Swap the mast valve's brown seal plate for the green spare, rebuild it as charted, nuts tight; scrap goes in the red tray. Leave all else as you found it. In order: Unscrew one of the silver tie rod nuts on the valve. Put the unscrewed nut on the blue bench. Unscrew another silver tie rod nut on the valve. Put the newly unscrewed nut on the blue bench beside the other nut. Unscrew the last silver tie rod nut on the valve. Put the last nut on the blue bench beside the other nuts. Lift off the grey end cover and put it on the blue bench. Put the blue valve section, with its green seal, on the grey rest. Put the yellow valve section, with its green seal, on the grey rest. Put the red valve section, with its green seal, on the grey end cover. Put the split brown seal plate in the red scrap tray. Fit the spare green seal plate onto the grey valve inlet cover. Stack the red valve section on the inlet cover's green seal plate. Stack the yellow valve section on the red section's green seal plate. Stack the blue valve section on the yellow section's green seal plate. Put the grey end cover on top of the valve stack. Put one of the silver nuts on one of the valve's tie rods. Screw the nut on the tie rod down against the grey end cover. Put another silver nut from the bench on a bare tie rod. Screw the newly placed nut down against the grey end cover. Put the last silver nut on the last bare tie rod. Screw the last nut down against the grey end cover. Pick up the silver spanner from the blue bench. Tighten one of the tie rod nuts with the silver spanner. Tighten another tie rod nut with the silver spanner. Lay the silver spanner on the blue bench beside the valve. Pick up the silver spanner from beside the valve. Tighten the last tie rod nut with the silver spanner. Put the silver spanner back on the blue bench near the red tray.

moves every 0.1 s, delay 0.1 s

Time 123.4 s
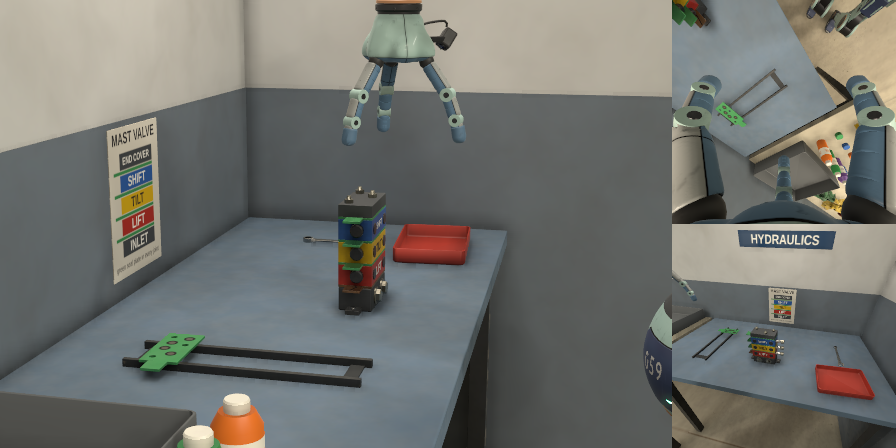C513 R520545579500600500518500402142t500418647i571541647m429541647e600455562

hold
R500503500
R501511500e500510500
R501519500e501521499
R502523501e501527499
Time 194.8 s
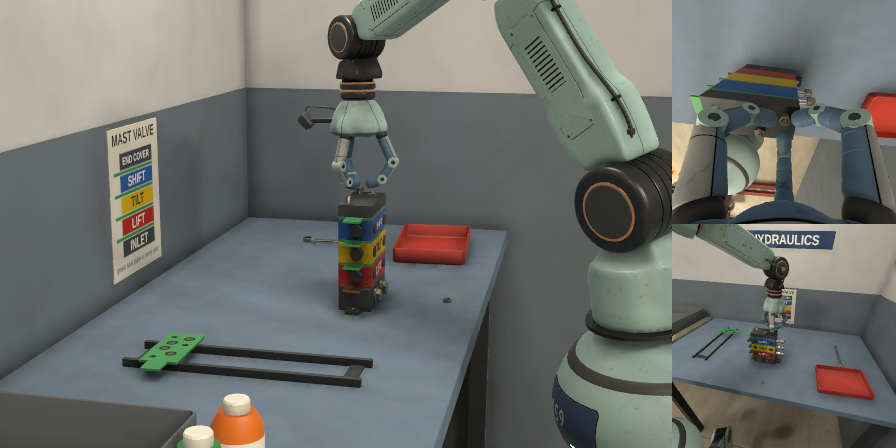C513 R509582673502600496575501566019t500482633i515509632m485509633e557490611

R500502500501556498500
R500501500502553498500t500505500i496498500
R500500500501534499500t500505500i496498500m505497500
Rt500505500i496498500m505497500
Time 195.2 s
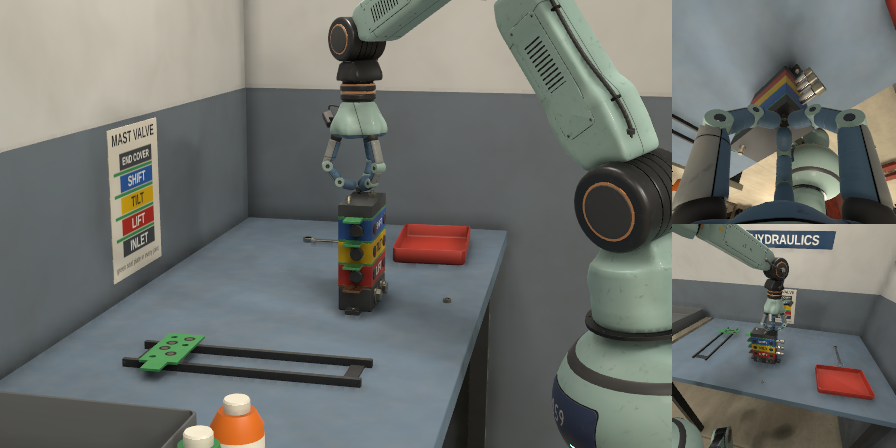C513 R509582673502600496600498493009t500488633i511507632m489506633e557490611

R501501500500502500500t500499500i500499500m505497500
Rt500504497i495497496m505497495
hold
R500502501500495500500
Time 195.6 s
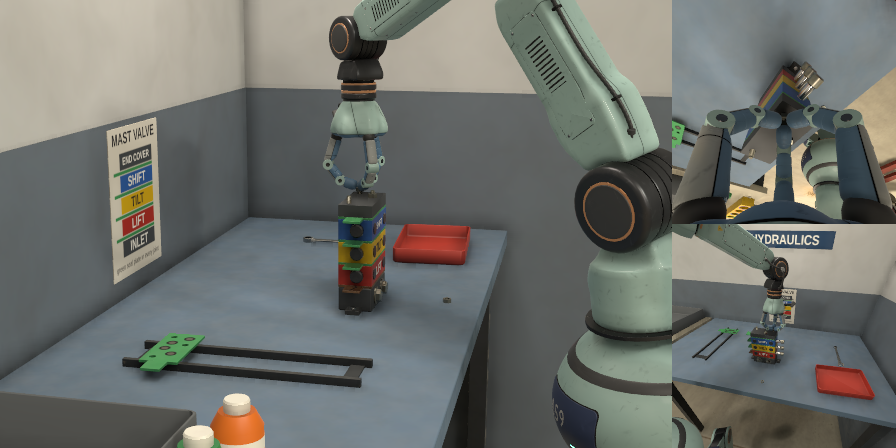C513 R509582673502600496599498488007t500488633i511506633m491505633e557490611

R500501500499476500500t500505497i494497496m505497496
R500501500499456501500i494496495m506496495
R500501500499447502500
R500501500499446502500t500506496i492495494m508495494
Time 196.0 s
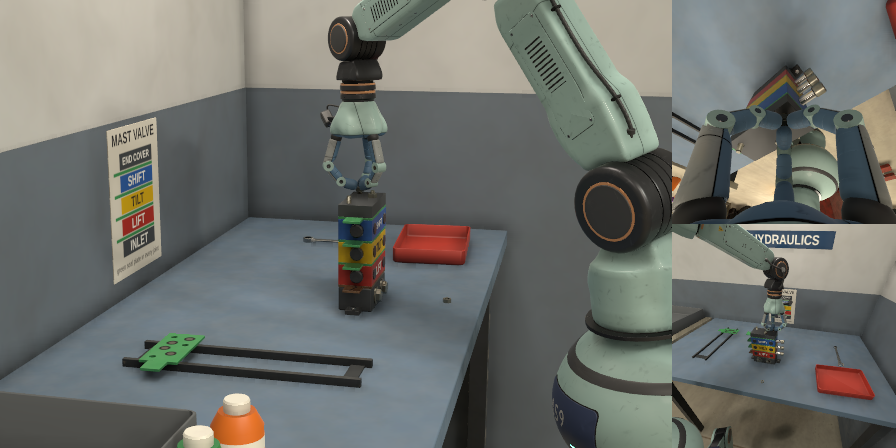C513 R509582673502600496595499531007t500489633i511506633m491506633e557490611

R500501501498445502500
R500501500498445502500t500507495i491495493m509494493
R500501500499446502500t500508495i490494493m510494493
R499501500499446502500t500508494i489494492m511494492
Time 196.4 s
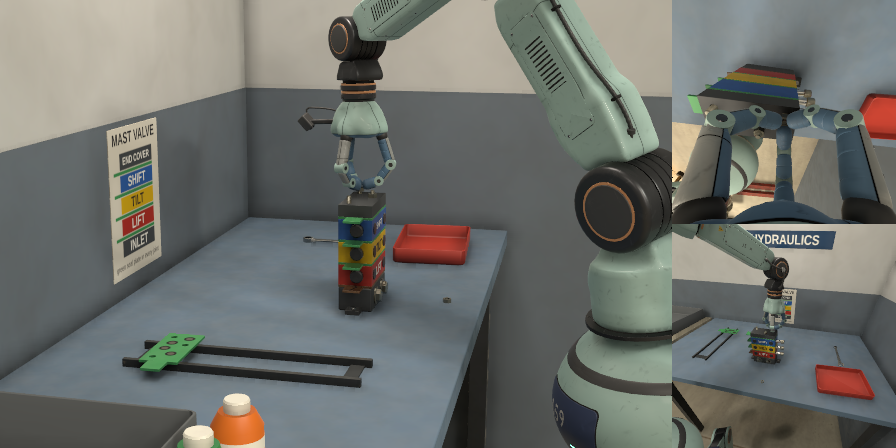C513 R509582673502600496540503592007t500489633i511506632m491506633e557490611

R499501500499447502500
R499501500498446502500t500509494i488493491m512493491
R499501500498445502500t500510493i487493490m513492490
R499501499498445502500
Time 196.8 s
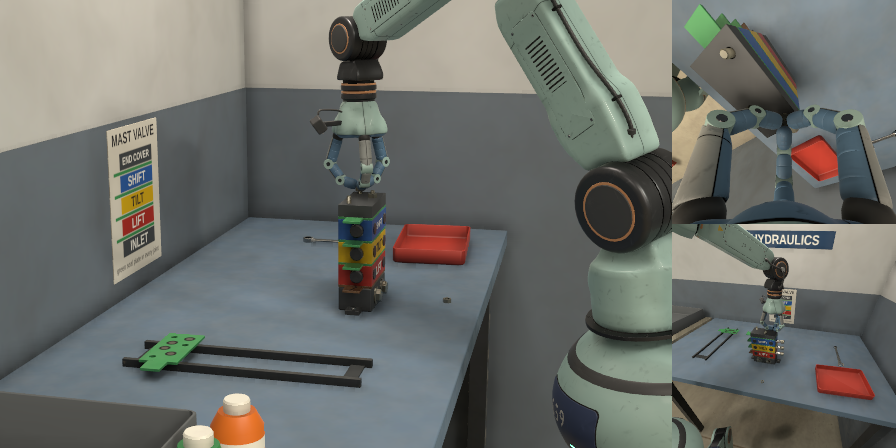C513 R509582674502600496460505592007t500489633i511506633m491506633e557490611

R499501499499447502500t500511492i486492489m514492489
R499501499499445502500i485491488m514491488
R499501499499445502500
R499501499498446502500t500512491i484491487m516491487
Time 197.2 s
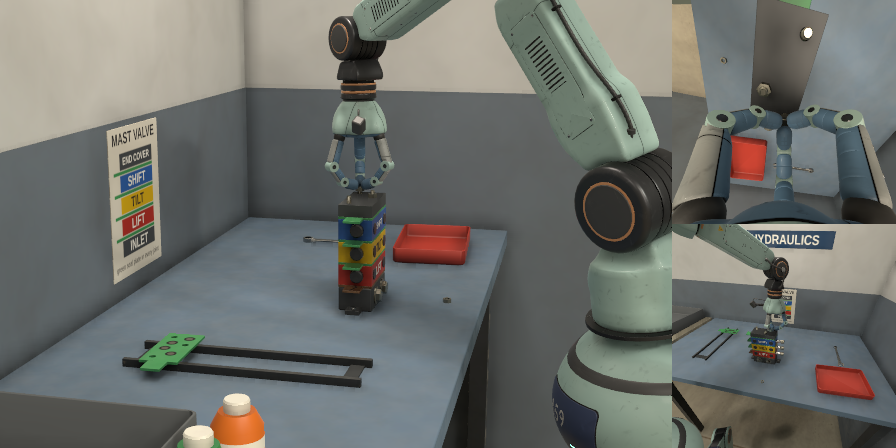C513 R509582674502600497405503532007t500489633i511506633m491506633e557490611

R500501499498446502500i483490485m516490486
R500501499499446502500t500513490m517490485
R500501498499446502500i482489484
R500501498498447502500t500514489i482489483m518489484
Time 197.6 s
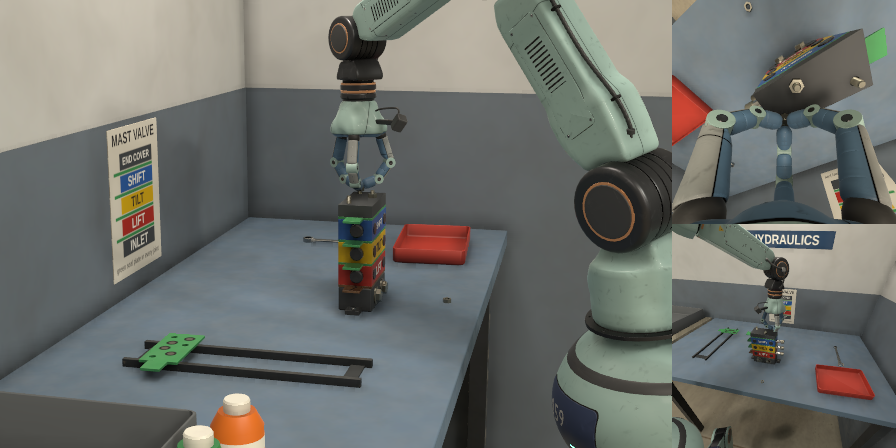C513 R509582674502600497412500453007t500489633i511506633m491506633e557490611

R500501498498445502500
R500501499499446502500i481489482m519489483
R500501499499446502500
R501500499499449502500
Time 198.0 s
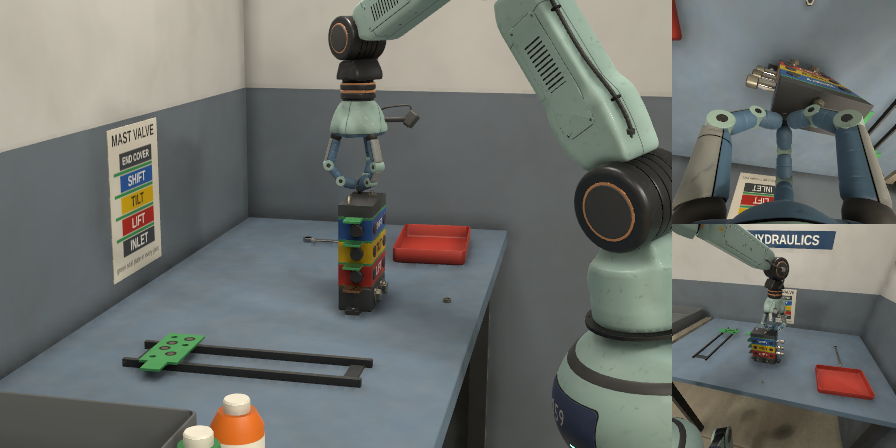C513 R509582674502600496475497403007t500489633i511506633m491506633e557490611

R501499499499469501500
R501497499500489500500
R501493499
R501490499
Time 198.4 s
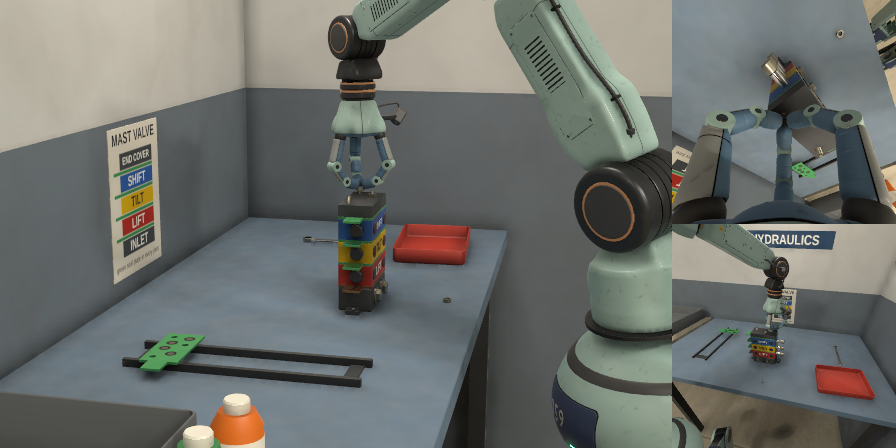C513 R509581674502600496514496401007t500489633i511506633m491506633e557490610

R501486500
R500484500
R500490500
hold
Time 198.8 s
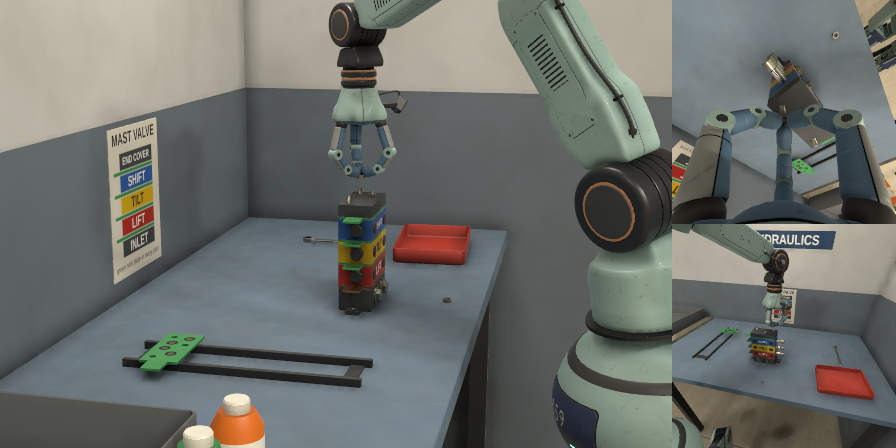C513 R509575673502600496513496401007t500489633i511506633m491506633e558489609

hold
hold
R505500500500508500500
R511500500500517500500
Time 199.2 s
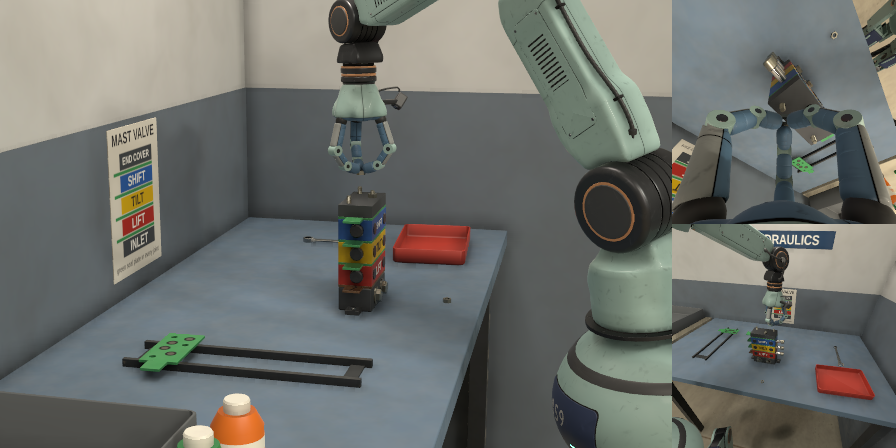C513 R510575673502600496508496400007t500489633i511506633m491506633e559488609

R519500501500528500500
R527500501501538500500
R533500501501547500500
R535499500501551500500
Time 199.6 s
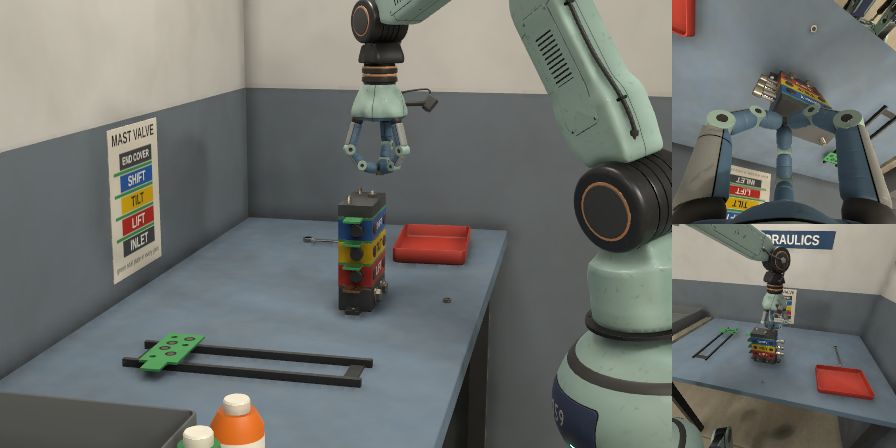C513 R521575674500600497454497411007t500489633i511506633m491506633e564485606

R536500501501552500500
R536502501501553499500
R534509501500554499500
R530519501500553499500
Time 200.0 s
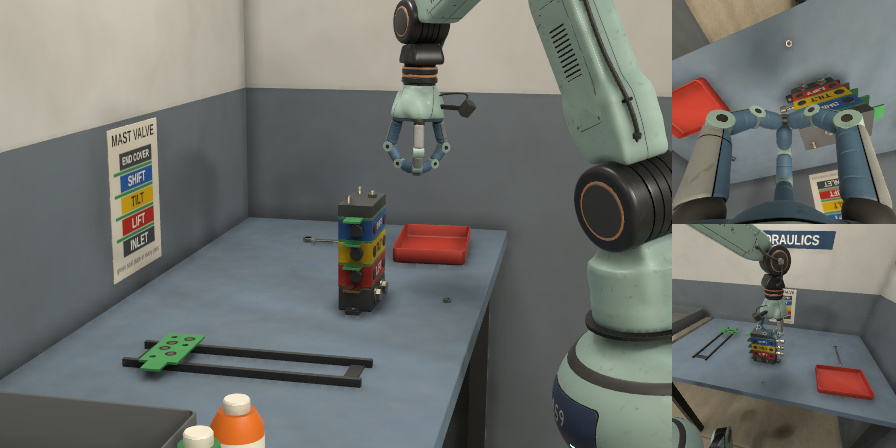C513 R537577675498600499404497472007t500489633i511506633m491506633e570481602

R522535501500549499500
R516548501500545499500
R513555500500542499500
R511557500500541499500
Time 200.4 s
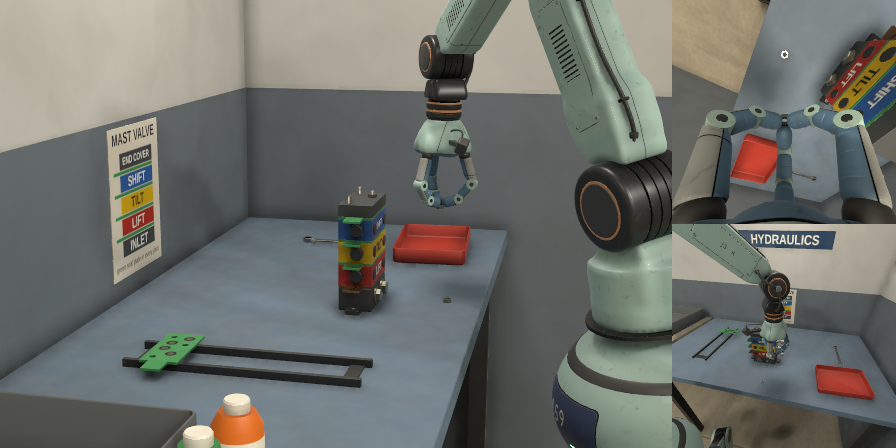C513 R545596675499600500409499540007t500489633i511506633m491506633e569484608

R509554500500538499500
R508547500500533499500
R506538500501525499500
R504529500501517500500i480489481m518489484
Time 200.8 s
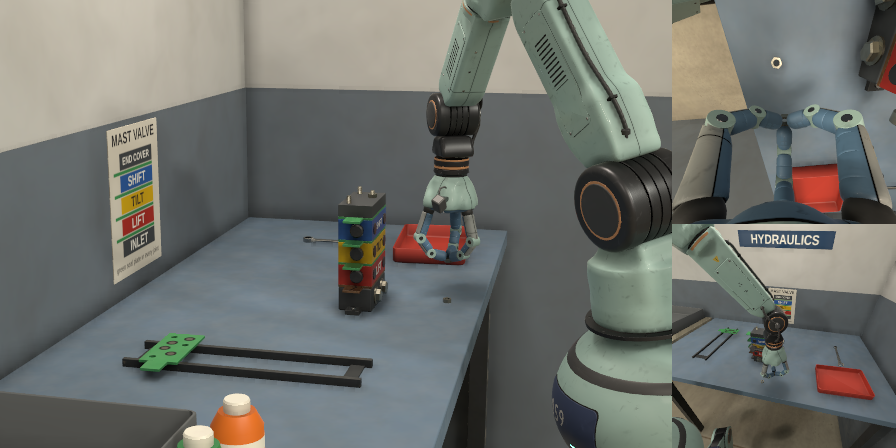C513 R548617675500600500440500580007t500489633i511506633m491506633e564490620

R502522500500509500500
R501518500500503500500
R500515500
R500513500t500511492i484491487m514492489
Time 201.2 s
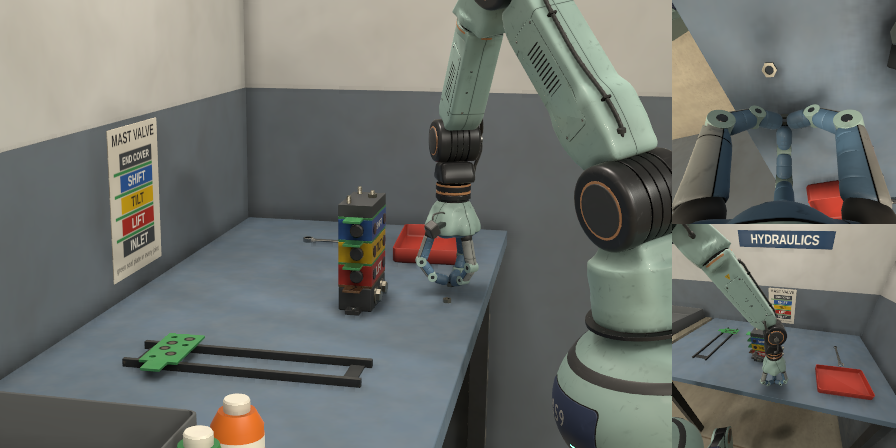C513 R549626676500600500447500585007t500489633i511506633m491506633e561494625

R500508499t500504498i494497496m505497497
Rt500499500i501500500m499500500
Rt500496500i503502500m497502500
Rt500494500i505503500m495503500
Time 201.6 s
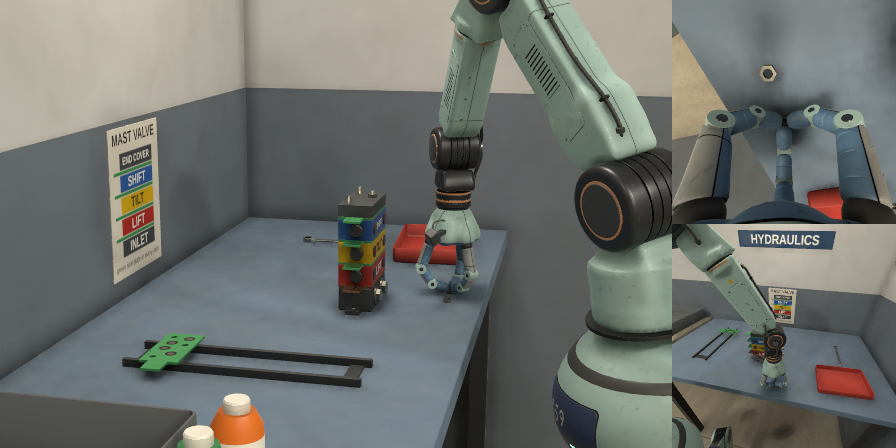C513 R549628675500600500446500584009t500488633i511507633m490506633e561495626

Rt500494500i505503500m494503500
Rt500497500i502501500m496502500
Rm498501500
hold
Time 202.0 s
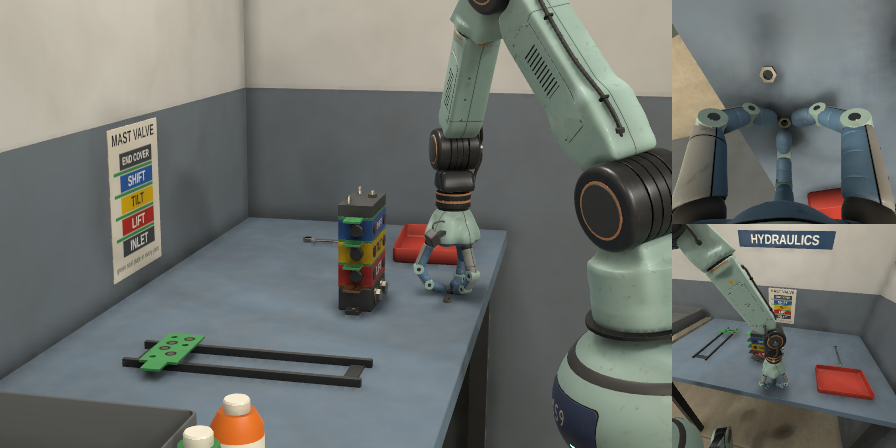C513 R549628675500600500446500584020t500482633i515509633m485509633e561495626

hold
R500491501
R500481500500501500500
R499470500500507500500
R497461499500514500500
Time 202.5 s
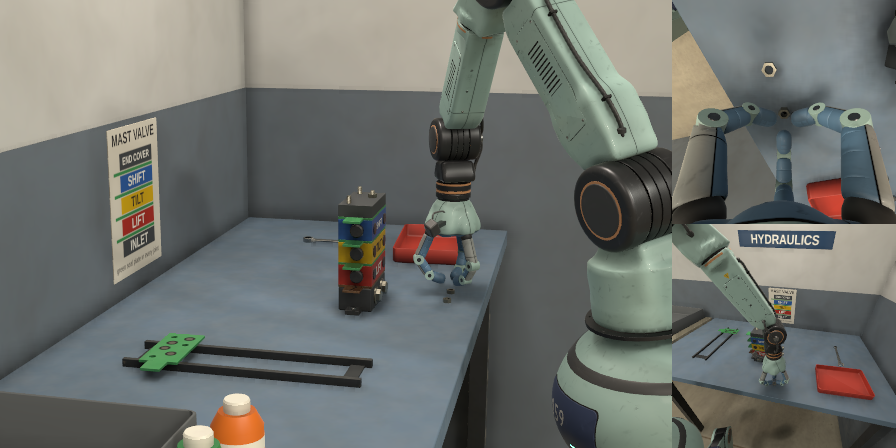C513 R549620675500600500450500587020t500482633i515509633m485509633e563492621

R495452499500526500500
R493448498499536500500
R492443498499543500500
R491443498499546500500
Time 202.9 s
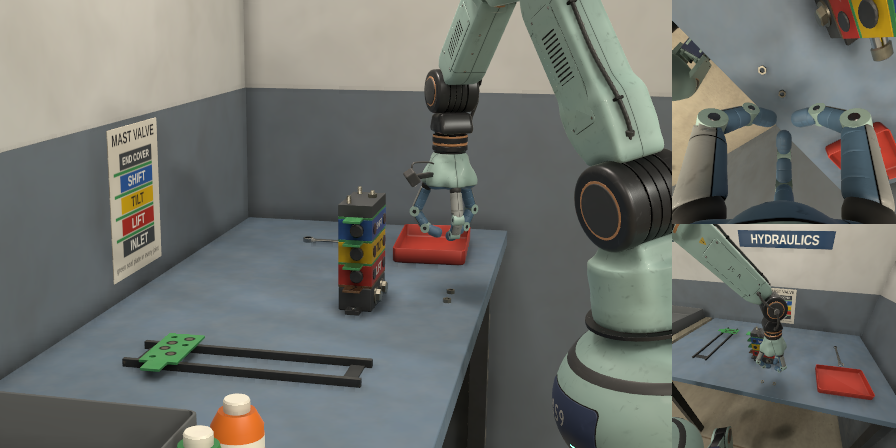C513 R546597674500600500498500600020t500482633i515509633m485509633e568484608

R490443498499548501500
R488448497499549501500
R482459495499551501500
R476471494499554501500
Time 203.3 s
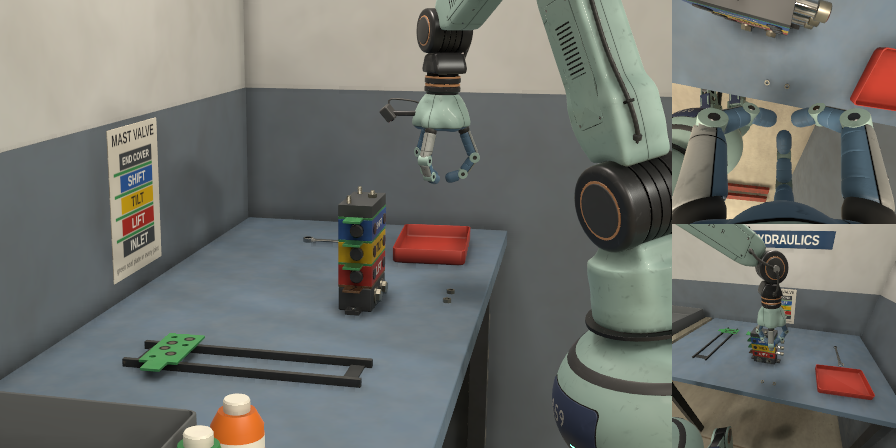C513 R540575673498600500567502574020t500482633i515509633m485509633e572480599

R472485493499554501500
R469495491500554501500
R468500490500554501500
R468501491500553501500
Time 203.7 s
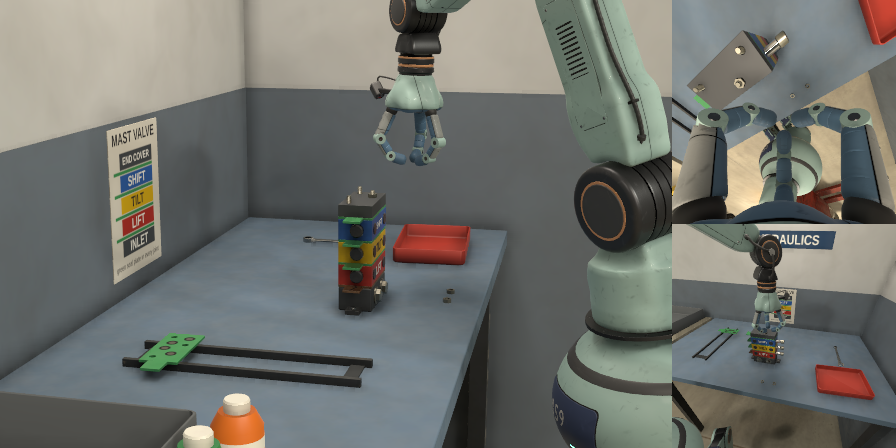C513 R527571669497600501600503501020t500482633i515509633m485509633e570480597

R469502492500550501500
R473502493501544501500
R480502494501533501500
R488501496500520501500
